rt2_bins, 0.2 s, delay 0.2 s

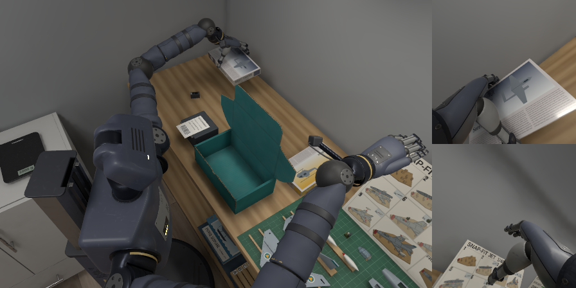R 696 5 1225, 61 28 -74, 67 30 67, 96, tips 15 -12 123, 21 106 124, 4 106 125, -13 107 122, -28 104 102. L 381 754 980, 8 3 -100, -90 -43 -8, 96, tips 15 26 116, 21 -120 115, 4 -120 117, -13 -119 114, -28 -111 97. Base. Camera 265 -449 1837, 2 64 -76, 100 -4 -1

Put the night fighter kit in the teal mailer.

0 128 128 128 128 128 128 0 128 128 128 128 128 128 128 128 128 128 128 128 128 128 128 138 100 155 130 123 123 0 128 129 128 128 128 128 128 128 128 128 129 128 128 128 128 128 128 128
